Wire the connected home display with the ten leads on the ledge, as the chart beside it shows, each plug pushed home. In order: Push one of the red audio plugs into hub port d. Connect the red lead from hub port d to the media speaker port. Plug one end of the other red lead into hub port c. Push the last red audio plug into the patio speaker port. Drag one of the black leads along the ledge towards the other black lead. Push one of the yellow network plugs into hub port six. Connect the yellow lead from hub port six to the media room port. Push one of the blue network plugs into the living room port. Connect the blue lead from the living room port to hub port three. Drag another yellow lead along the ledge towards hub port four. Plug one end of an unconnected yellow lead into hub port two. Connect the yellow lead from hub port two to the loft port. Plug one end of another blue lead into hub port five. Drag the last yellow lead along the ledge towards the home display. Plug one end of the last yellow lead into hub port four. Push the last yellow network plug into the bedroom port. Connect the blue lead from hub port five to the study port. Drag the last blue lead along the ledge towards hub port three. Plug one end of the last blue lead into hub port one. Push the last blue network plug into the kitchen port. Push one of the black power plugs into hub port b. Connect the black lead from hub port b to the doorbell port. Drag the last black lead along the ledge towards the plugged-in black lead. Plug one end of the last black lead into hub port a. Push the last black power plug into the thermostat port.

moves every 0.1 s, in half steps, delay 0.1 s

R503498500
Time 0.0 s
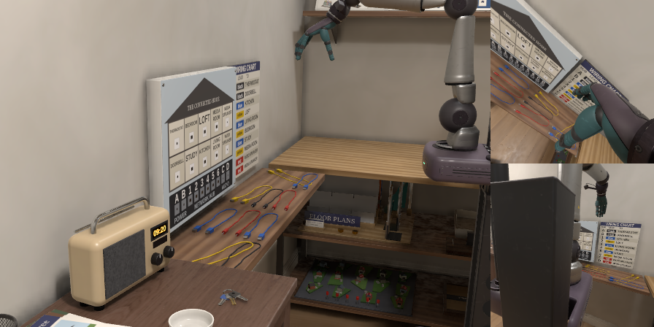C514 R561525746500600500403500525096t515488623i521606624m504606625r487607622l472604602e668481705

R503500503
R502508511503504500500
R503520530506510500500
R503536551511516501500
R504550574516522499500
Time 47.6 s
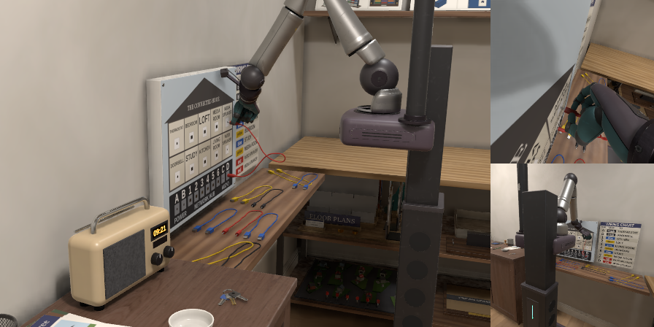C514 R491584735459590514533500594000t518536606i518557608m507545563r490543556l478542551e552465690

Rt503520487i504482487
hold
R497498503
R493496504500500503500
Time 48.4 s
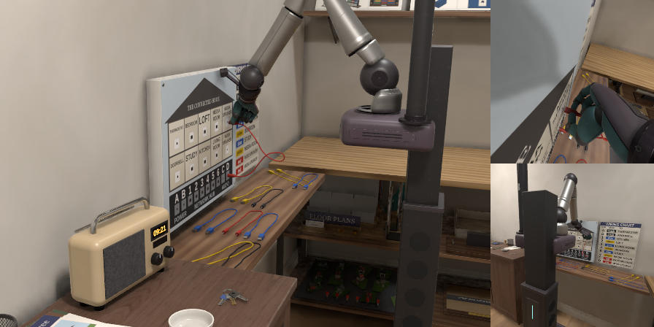C514 R490584735457589515534500594000t517537606i518558608m507545563r490543556l478542551e551465690

R481496506502500506500
R477496507501500507500
R478498506502498506500
hold
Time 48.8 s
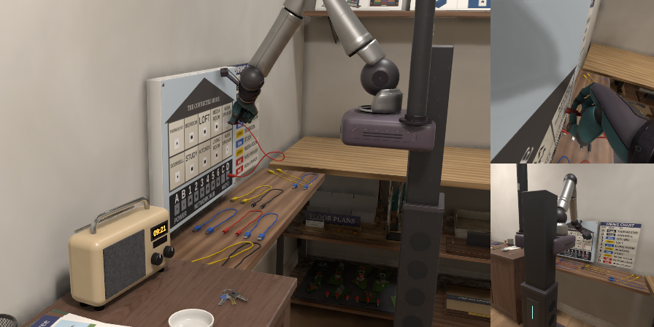C514 R488584736454587516534500594000t515537605i518558608m507545563r490543556l478542551e551466690

hold
hold
hold
R489496502
R492496500
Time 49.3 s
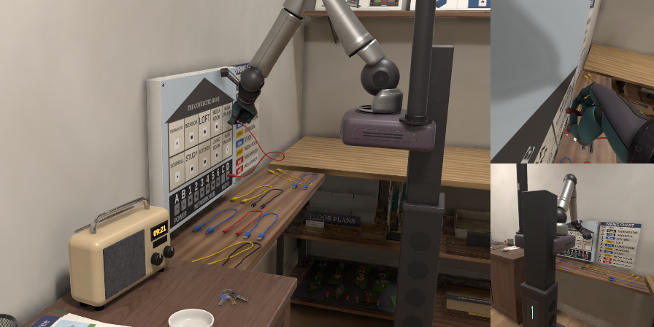C514 R488584736453587517534500594000t514537605i518558608m507545563r490543556l478542551e550466690

R494496500
R496496498
R494496500
R490496501
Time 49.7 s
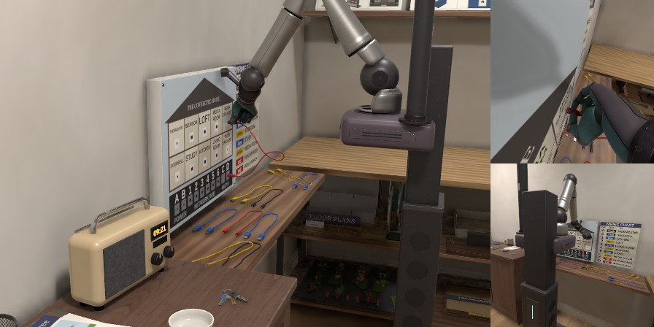C514 R488584736453587516533500594000t515537605i518558608m507545563r490543556l478542551e551466689

R487496501
R484496503
R481496503
R481498503
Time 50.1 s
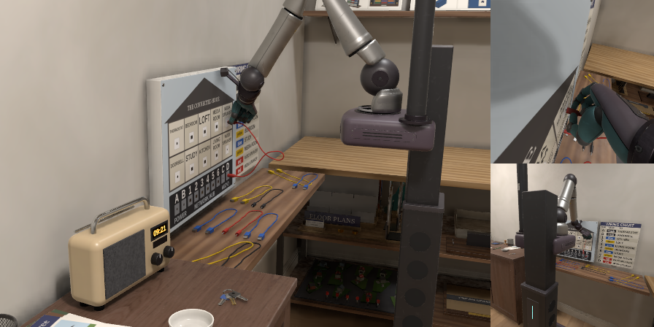C514 R487584736453587516534500594000t515537605i518558608m507545563r490543556l478542551e550466690

hold
hold
Rt505518489
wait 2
R494498500
R500498500t504514492i503485490
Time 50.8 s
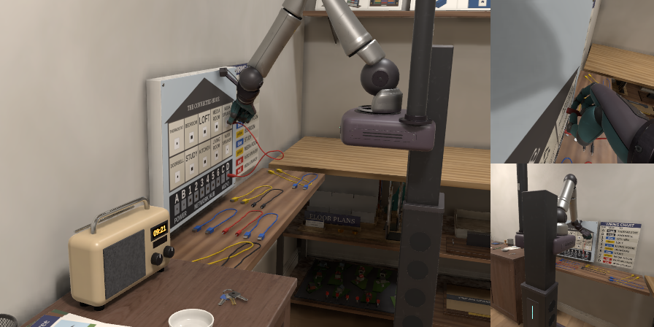C514 R487584736453587517534500594000t515537605i518558608m507545563r490543556l478542551e550466690

R501498499t501505497i501494497
Rt500499500i500501500
R500498500500500500500t499496501i499503500
Rt500494501i500505500
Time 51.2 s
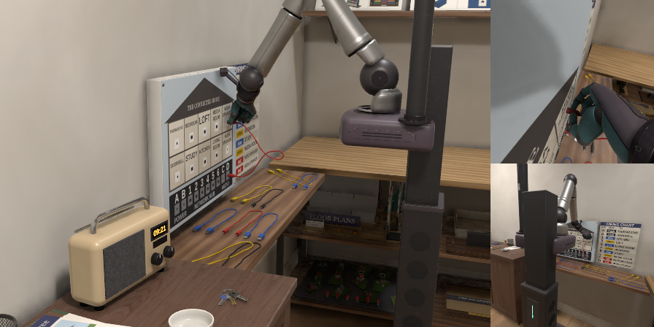C514 R487583736453587516533500594001t515537605i518559609m507545563r490543556l478542551e551466690

Rt501492502i499506499m500499505r500499502l500498503
Rt502496500m500498507r500498506
Rt502498500i499501499m500498507r500499504l501498506
Rt502500500i500499500m500500506r500499503l501499503
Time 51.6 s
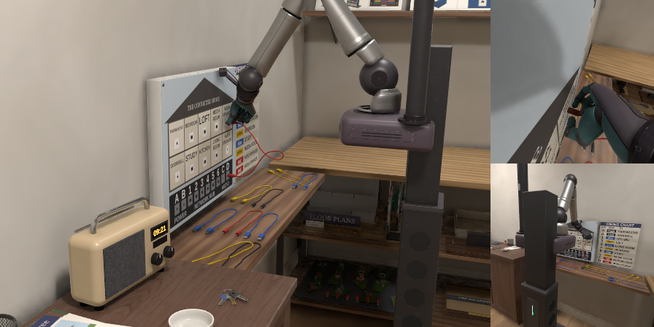C514 R487583736453587516533500594010t516530606i517566608m507543569r490541561l478540554e550466690

Rm500500504r500500502
R503498500m500500503l500500502
Rr500500502
Rr500500502
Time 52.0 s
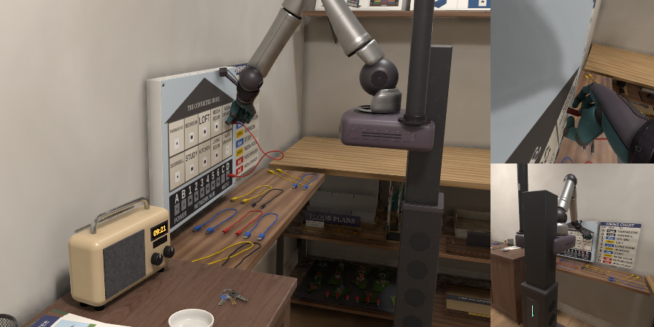C514 R487583736453587516533500594009t517530607i518565608m507543574r490541564l478540558e551466690

Rr500500502l500500502
Rr500500502
R506494500
R511486498r500499501l501500501
R520472496500496500500
R528456489499492499500
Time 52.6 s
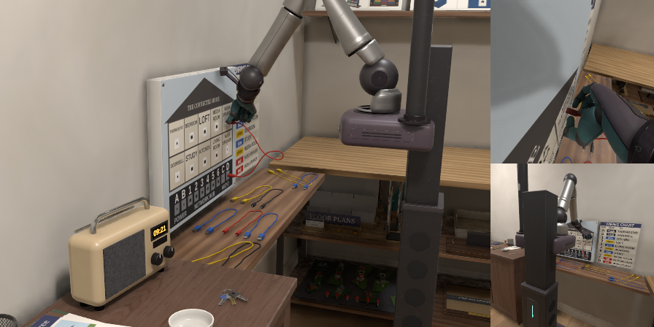C514 R488582735453587516533500594009t517530607i518565608m507543574r490540566l479539560e553464689

R529446485499484496500t500498500i500502500
R527442479499476493500
R520448471499468493500
R509462462498460491500
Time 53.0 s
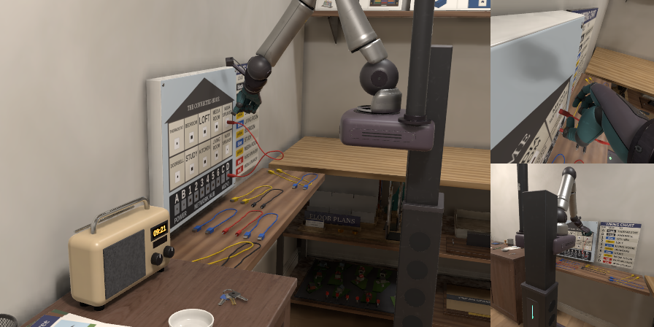C514 R492573731454588510522500598012t517528606i518566608m507543574r490540566l479539560e564458688

R501484451499456490500
R494508436499454490500
R489532419499452490500
R489552403499452493500
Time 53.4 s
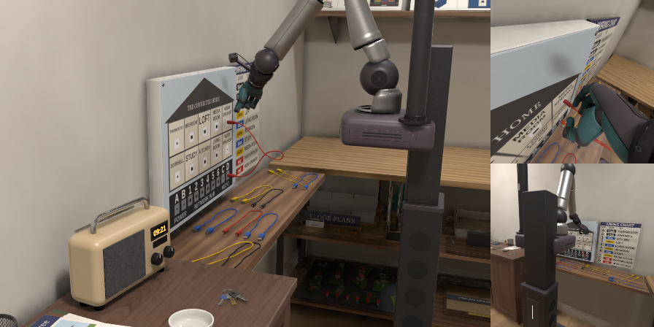C514 R492573721459591498496500600012t517528607i517566608m507543574r490540566l479539560e568456687

R492564395500452497500
R495568392501452499500
R502566394501452501500
R506566398501452501500
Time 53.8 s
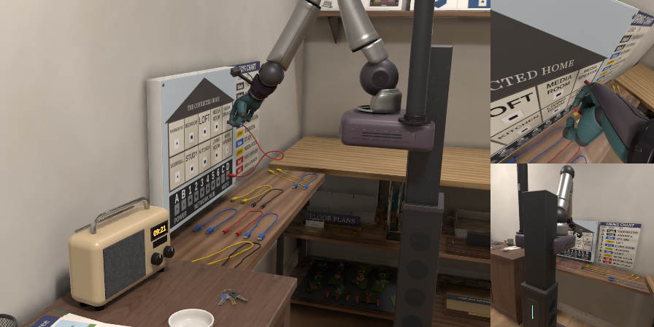C514 R490584703462592488468499595012t517528607i517566608m507543574r490540566l479539560e560459685

R511570407501454501500
R515576414501452501500
R516582422500452503500
R520590429500452503500
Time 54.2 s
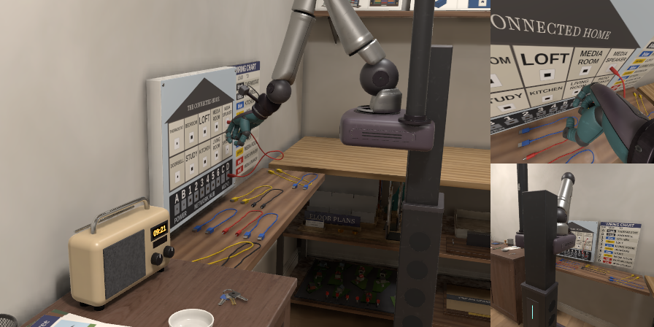C514 R491596688467592480443498582012t517528607i517566608m507543574r490540566l479539560e549467687

R522600435499452501500
R525608441499452501500
R525616443497452500500
R524620449499454499500
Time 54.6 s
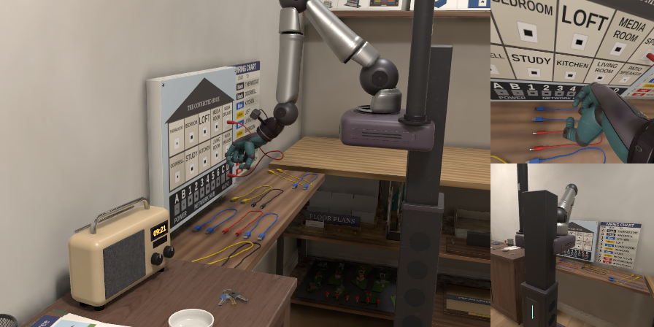C514 R495614676473592471423498564012t517528607i517566608m507543574r490540566l479539560e534483693

R523618453499458499500
R519610461499464499500
R516596467499472499500
R511580474500478500500
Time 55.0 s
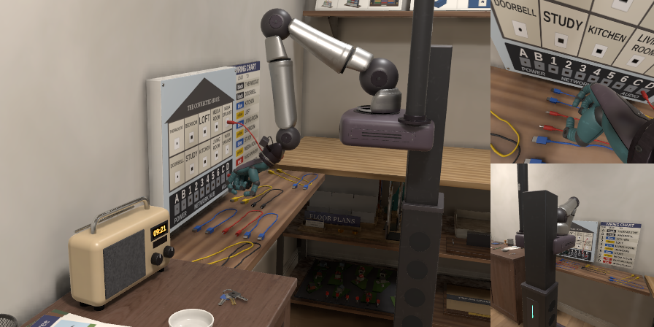C514 R498633669482592465411500545012t517528607i517566608m507543574r490540566l479539560e523503696

R507564478500484500500
R504550483
R501532489500496500500
R502516496
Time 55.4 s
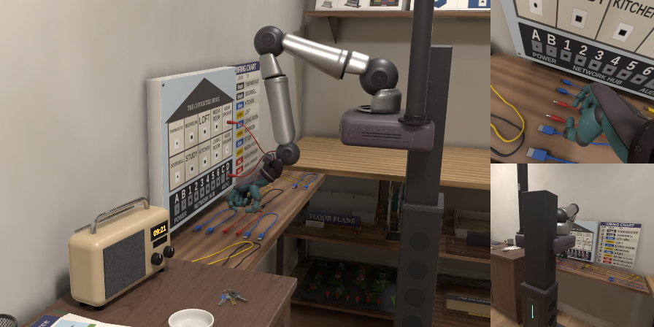C514 R498643665485592464408500539012t517528607i517566608m507543574r490540566l479539560e519513696

hold
R503500500
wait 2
R503514500500496500500t500502499i500498499
R501530499500492500500t500505498i500495498m500500498r500501499l500500498
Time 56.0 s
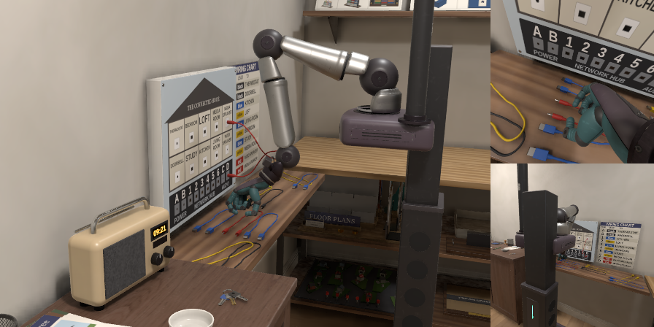C514 R498644665485592464408500539012t517528606i517566608m507543574r490540566l479539560e519514695

R503544500500488500500t500502499i500498499m499500500r500501500l500500499
R501550499500490500500t501504499i501497499m500500499r500500499l500500498
R503546500500492500500t500498501i500502501m500500502r500500501l500500501
R503540500
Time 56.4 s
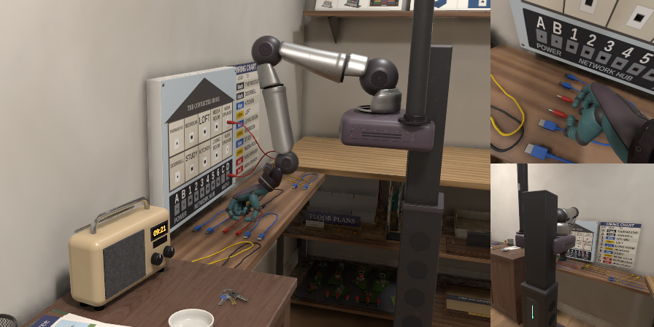C514 R498651664487592463406500533006t518532605i518563606m506543573r490540565l479539558e517522696

R503530500i499502501
R501522501
R499512496
R499504490
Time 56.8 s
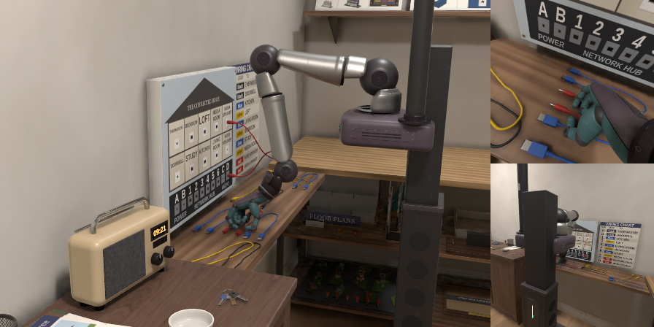C514 R498656664488592463405500532010t517529606i517565608m506543575r490541566l479539559e517526696

R497500484
R497498481
R496498480
R496498480
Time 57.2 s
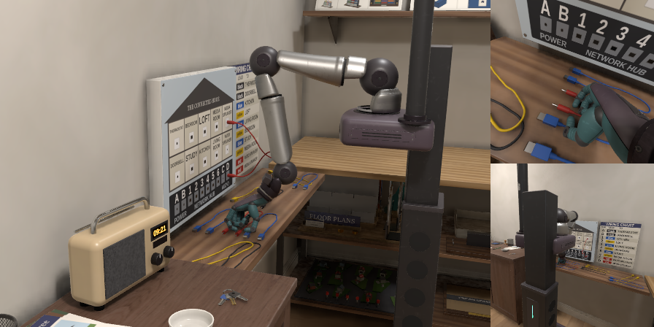C514 R498657662488592463405500532010t517529606i517565608m506543575r490541566l479539559e516527694

R497500484t500500501
R499500490
R500500494
hold
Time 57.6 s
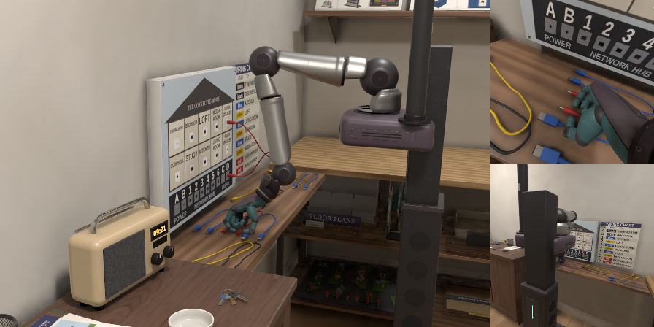C514 R497657659487592463405500532010t517529607i517565608m506543575r490541566l479539559e516527692

hold
hold
Rt501499500
R503500500
hold
